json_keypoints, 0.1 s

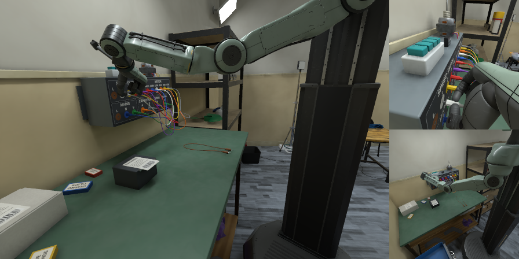R 520 -638 1111, 8 -53 -84, -96 -27 7, 0, tips 21 43 128, 25 67 132, 8 54 76, -13 51 68. Base. Camera 868 90 1173, -69 -67 -28, -69 73 -3
{"arm": {"points": [510.2, -574.4, 1212.1, 529.9, -635.1, 1110.0, 510.7, -640.4, 1111.5], "thumb": [20.8, 43.3, 128.2], "index": [24.6, 67.0, 132.2], "middle": [8.2, 54.2, 75.7], "ring": [-13.3, 51.2, 67.8]}, "base": [0.0, 0.0, 0.000]}

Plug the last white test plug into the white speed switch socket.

{"arm": {"points": [512.0, -581.8, 1211.9, 532.0, -642.6, 1109.9, 512.5, -648.0, 1111.3], "thumb": [27.8, 68.3, 113.2], "index": [30.6, 42.0, 113.2], "middle": [8.1, 53.8, 76.3], "ring": [-13.3, 52.2, 66.8]}, "base": [0.2, 0.0, -0.001]}
